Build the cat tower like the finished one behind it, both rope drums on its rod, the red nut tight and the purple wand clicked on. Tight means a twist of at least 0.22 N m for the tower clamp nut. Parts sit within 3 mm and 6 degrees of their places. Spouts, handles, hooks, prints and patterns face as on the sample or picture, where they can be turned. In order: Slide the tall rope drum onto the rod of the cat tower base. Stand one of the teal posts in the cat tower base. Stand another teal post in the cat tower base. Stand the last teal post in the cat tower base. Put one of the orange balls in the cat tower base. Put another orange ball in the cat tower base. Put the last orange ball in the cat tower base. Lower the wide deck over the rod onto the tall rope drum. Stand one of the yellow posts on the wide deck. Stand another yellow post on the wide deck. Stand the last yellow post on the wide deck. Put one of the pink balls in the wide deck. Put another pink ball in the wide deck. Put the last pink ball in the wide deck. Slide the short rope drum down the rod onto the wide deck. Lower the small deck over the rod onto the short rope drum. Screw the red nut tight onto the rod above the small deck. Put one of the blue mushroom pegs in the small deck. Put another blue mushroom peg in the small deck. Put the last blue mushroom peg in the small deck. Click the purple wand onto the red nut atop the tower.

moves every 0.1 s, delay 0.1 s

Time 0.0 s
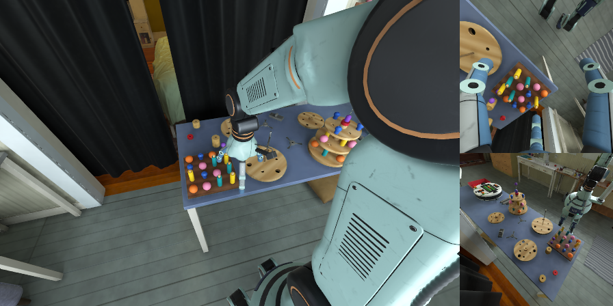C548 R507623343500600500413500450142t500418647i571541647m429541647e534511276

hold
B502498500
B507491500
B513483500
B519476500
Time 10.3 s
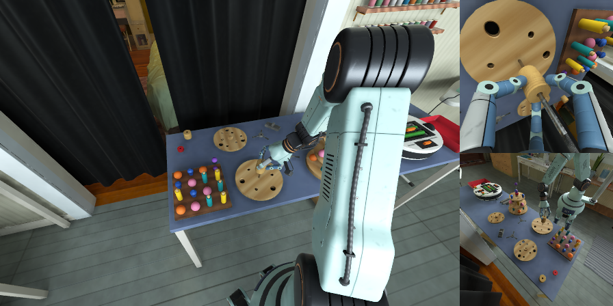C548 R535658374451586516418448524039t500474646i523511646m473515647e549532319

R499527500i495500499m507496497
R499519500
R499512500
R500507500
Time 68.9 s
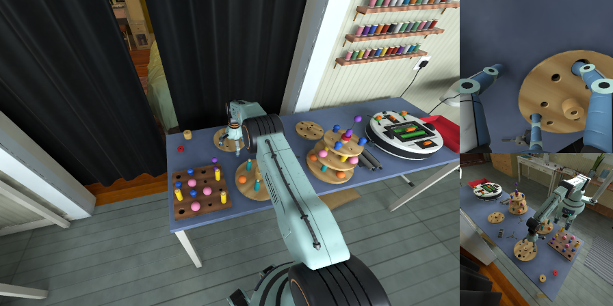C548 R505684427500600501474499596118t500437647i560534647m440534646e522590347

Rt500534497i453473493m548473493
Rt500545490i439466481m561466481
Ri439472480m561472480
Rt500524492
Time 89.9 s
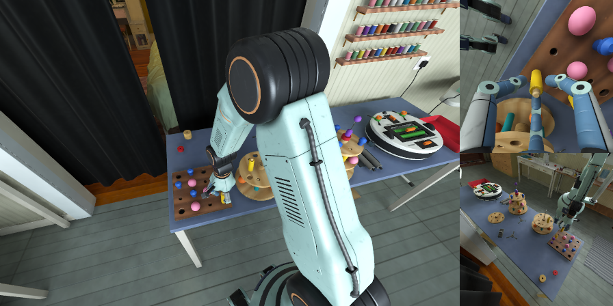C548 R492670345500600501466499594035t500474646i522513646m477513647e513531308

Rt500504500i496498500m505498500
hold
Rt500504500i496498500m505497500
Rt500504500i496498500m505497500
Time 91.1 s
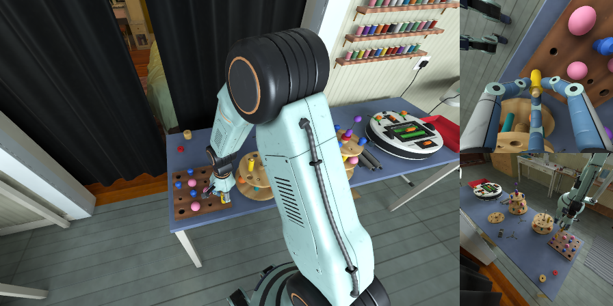C548 R492670345500600501466499594016t500483646i514508646m487507646e513531308

R500488500i486491492
R500483500m516492491
R501477500
R502467501
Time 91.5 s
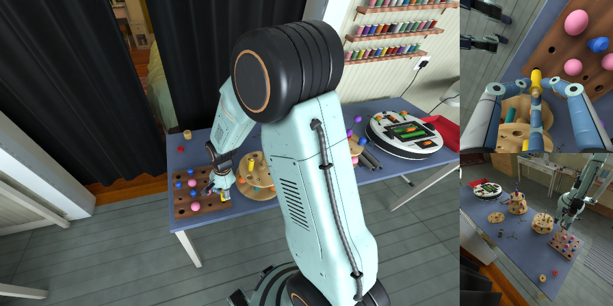C548 R492664345500600501466499594016t500483646i514508646m487507646e515528305

R506459503
R517460507
R528465512
R536476516
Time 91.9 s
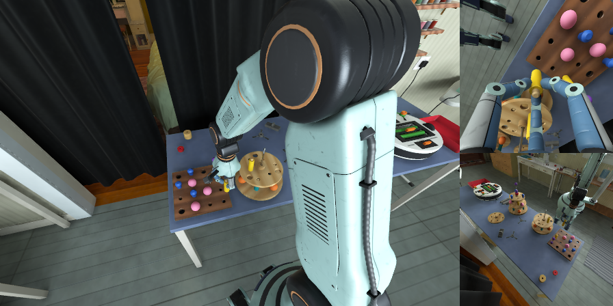C548 R498647347499600501466499594016t500483646i514508646m487507646e522520296

R542485519
R545491520
R546493520
R545494520500501499500
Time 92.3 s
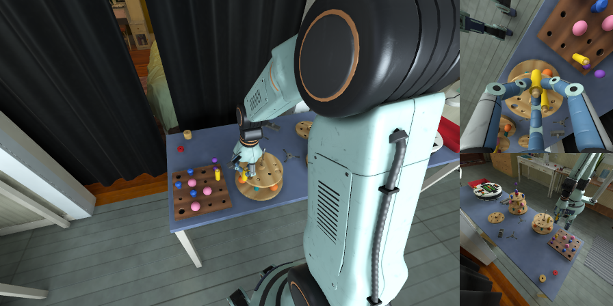C548 R516640355499600501466499594016t500483646i514508646m487507646e530517293

R545494520
R544497519
R541501518
R527509512
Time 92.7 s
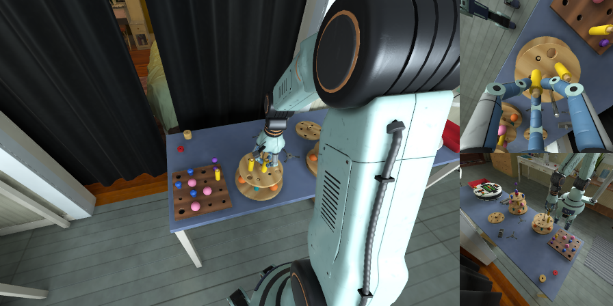C548 R536638364499600501466499594016t500483646i514508646m487507646e535518297

R513515506
R504511502
hold
hold
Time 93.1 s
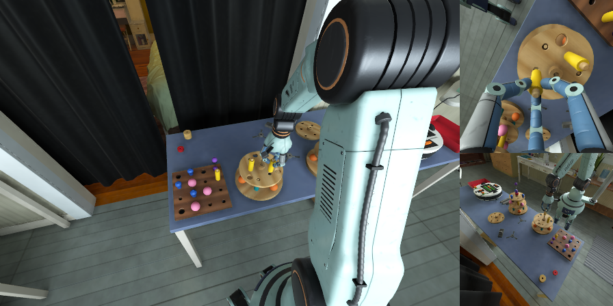C548 R542643366500600501466499594016t500483646i514508646m487507646e538521302

hold
R499504501
R499509501500500499500
R500510500
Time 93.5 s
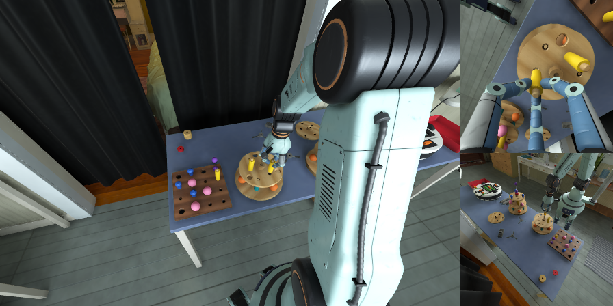C548 R542644366500600501466499594016t500483646i514508646m487507646e538521303

R500509500
R500508500
R500508500
hold
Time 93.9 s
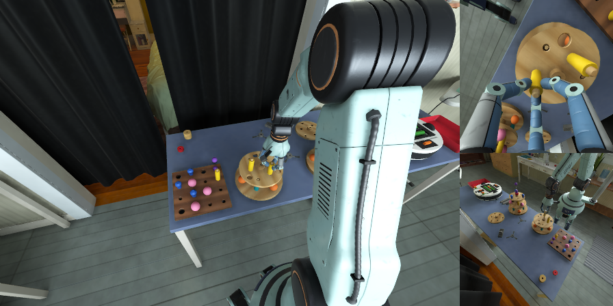C548 R542648367501600501466500594016t500483646i514508646m487507646e537523305

hold
hold
Rt500506497i493495496m509496496
Rt500501500i499500500m501500500
Rt500498500i502501500m498501500
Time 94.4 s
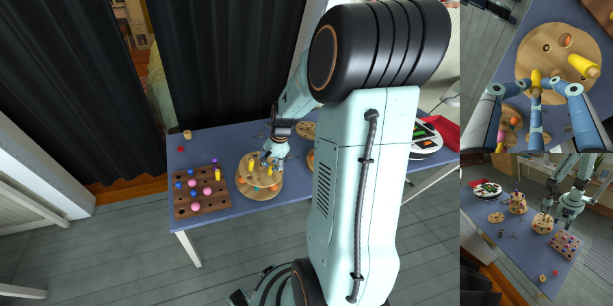C548 R542649366501600501466500594016t500483646i514508646m487508646e537523306

Rt500496500i503502500m496502500
Rt500493500i506503500m492504500
Rt500493500i506503500m493504500
Rt500496500m495503500
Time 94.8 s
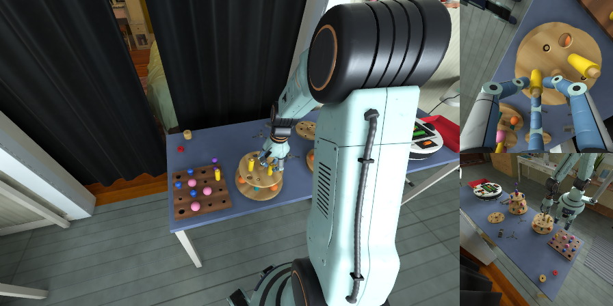C548 R542648366501600501466500594027t500477646i518511646m481510647e537523306

Ri502501500
R500494500
R500482500
R494475494
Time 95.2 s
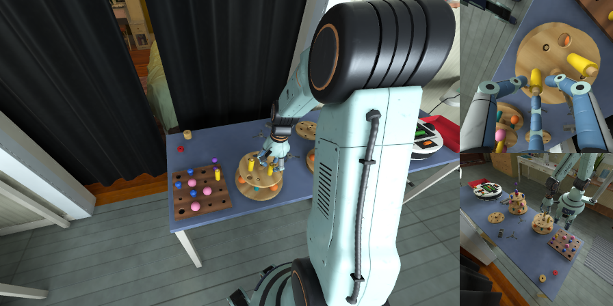C548 R542646366501600501466500594034t500475646i521512646m478512647e537523305

R484477483
R474488473t500499500i501501500
R466503468
R460514472
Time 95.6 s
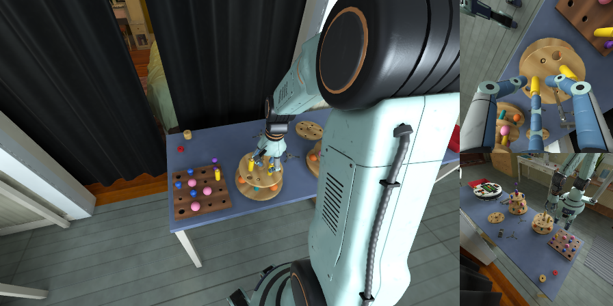C548 R533639358501600501467499594034t500474646i522513646m478512647e535517295

R455519482
R453521497499499501500
R453521512
R456521524
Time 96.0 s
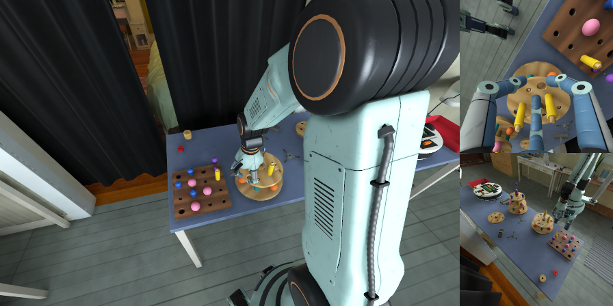C548 R513647353501600500466500594035t500474646i522513646m478512647e529519296

R458520531
R460519534
R461519534
R465518530501500502500
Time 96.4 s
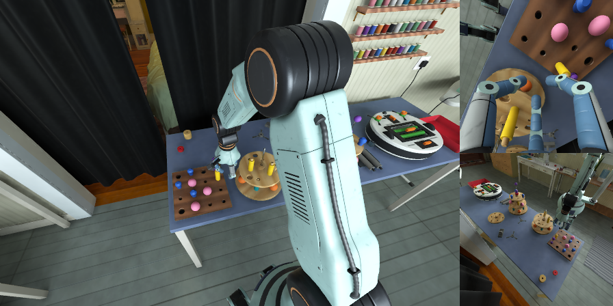C548 R495656366501600500466501594035t500474646i522513646m478512647e519529309

R473514523
R484508515
R493503507
hold
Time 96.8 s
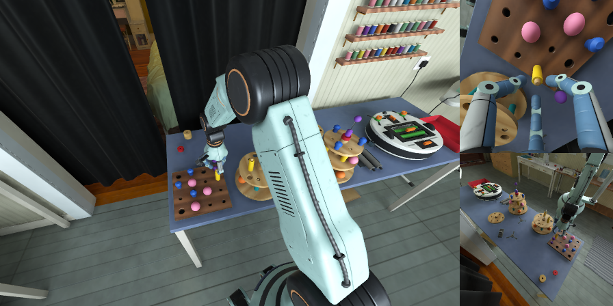C548 R485661374500600500466500594035t500474646i522513646m478512647e513538317

hold
R501506500
R501512500
R500514500
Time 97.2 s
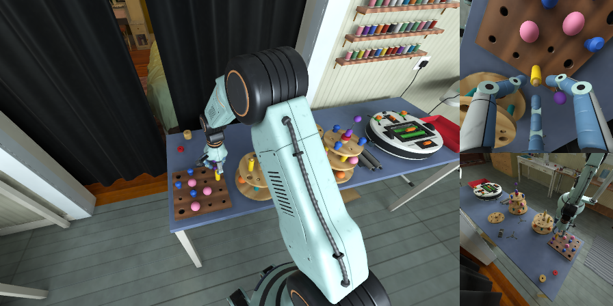C548 R485663374499600500466499594035t500474646i522513646m478512647e512539318

R500513500
R500512500
R500510500
R500505500
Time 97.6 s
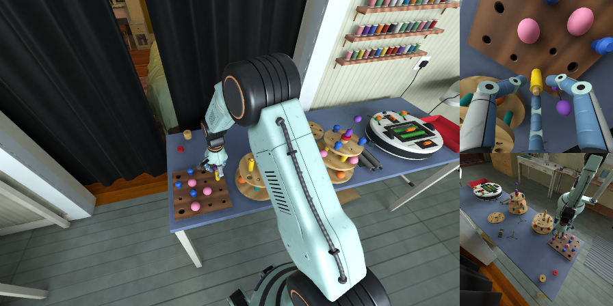C548 R485669374499600500466499594035t500474646i522513646m478512647e511542320

hold
hold
R500500500t500504500i496497500m505498500
hold
Rt500504500m505497500
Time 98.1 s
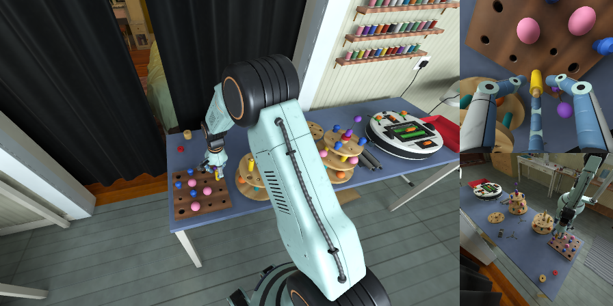C548 R485669374499600501466499594034t500474646i522513646m479512647e511543321

Rt500504500i496498500m505497500
Rt500504500i496498500m505497500
Rt500504500i496498500m505497500
Rt500504500i496498500m505497499
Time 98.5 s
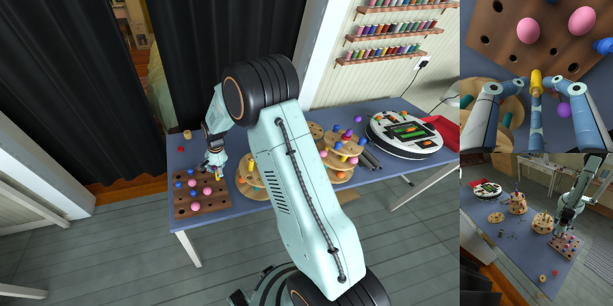C548 R485669374499600501466499594022t500480646i517510647m485509647e511543321

Rt500500501i499500500m501499499
Rt500504498i494496497m507496496
Rt500509496i488493493m513493493
Rt500513493i484490490m517491490
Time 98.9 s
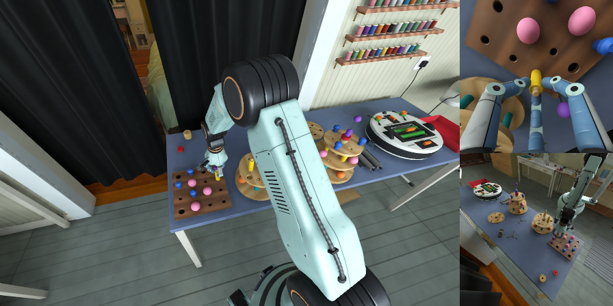C548 R485669374499600501466499594018t500482647i515509647m487507646e511543321

R500494500
R500487500m515491491
R500480500
R502474500
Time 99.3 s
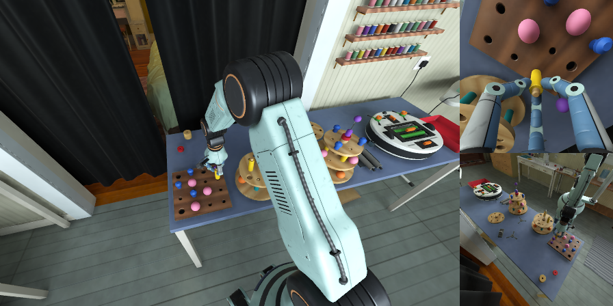C548 R485665374499600501466499594016t500483646i515508646m488507646e511541320

R508465502i485491492
R516458504
R529462507
R540469510
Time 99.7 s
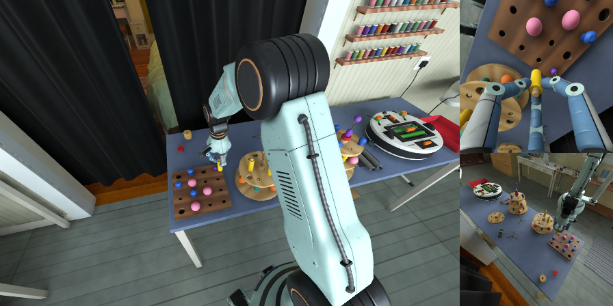C548 R490650375499600501466499594016t500483646i515508646m488507646e516533314

R544473511
R544475511
R545475511
R546476511500501499500
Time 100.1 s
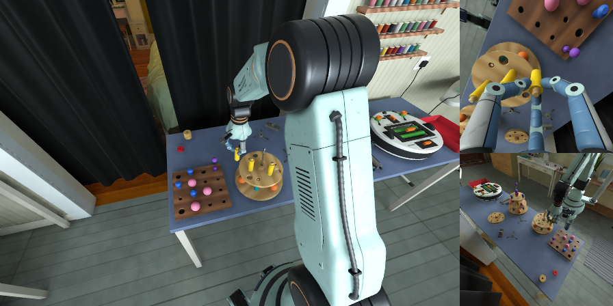C548 R510638380499600501466499594016t500483646i514508646m488507646e526527309

R547479511
R546486511
R540507510
R531526508
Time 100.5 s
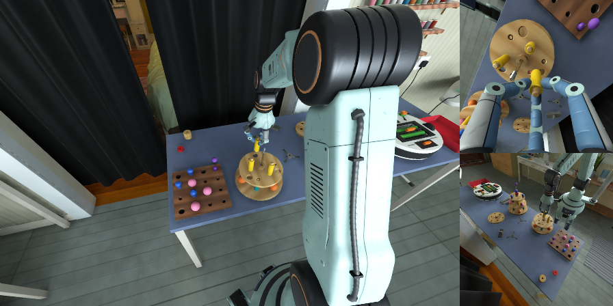C548 R530630385499600501466499594016t500483646i514508646m488507646e533525308

R518531505
R507526502
R501515500
hold
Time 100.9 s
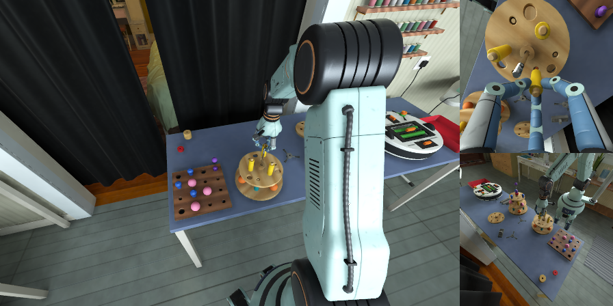C548 R537642386500600501466499594016t500483646i514508646m488507646e536529314

hold
Rm513492492
Ri488487492m510493494
R501501500499500500500
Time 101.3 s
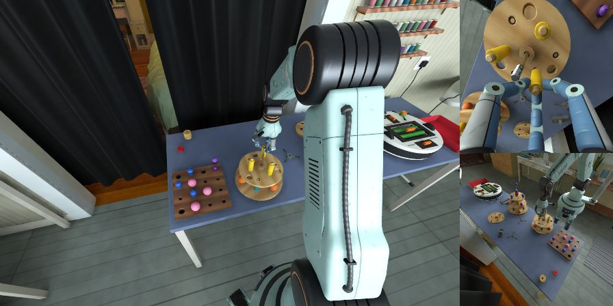C548 R537643386500600501466499594014t500482646i513510646m490506645e536530315

R502504501498500502500
R502507503497500503500i489486492
R501509503
R500509501
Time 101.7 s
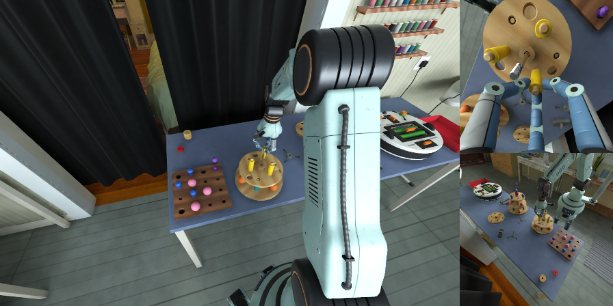C548 R537645387497600498466501594015t500482646i513510646m491506645e537531317

R500509500
R500508500t500511495i491487493m506495496
Rt500510496i494488495m503496498
hold
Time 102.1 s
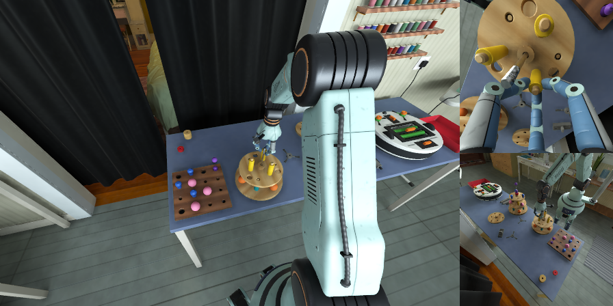C548 R537649387497600498466501594015t500481646i514509646m491506645e537533319

Rt500511495
Rt500512494m502497498
Rt500509496i494493496m502498499
Rt500502499i498498499m501499500
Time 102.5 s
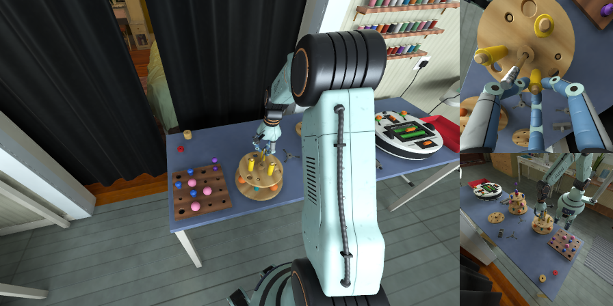C548 R537649387497600498466501594015t500481646i514508646m490506645e537533319

Rt500498500i501500500m499500500
Rt500496500i503501500m497501500
Rt500495500i505502500m494503500
Rt500494500i507503500m490506501
